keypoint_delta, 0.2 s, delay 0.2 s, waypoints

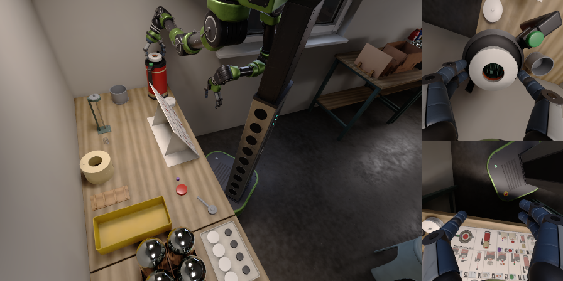R 100 872 1113, 0 100 0, 64 0 -77, 92, tips 0 -55 146, 12 54 147, -12 54 147. L -277 739 1355, 1 100 0, -80 1 -60, 88, tips 0 53 145, 12 -52 147, -12 -52 147. Base. Camera 1041, 8 74 67, 99 -11 0

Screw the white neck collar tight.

R500500501498501502502499494t500500500i500500500m500500500 L500499499528499467467501532t500500500i500500500m500501500 B500500500
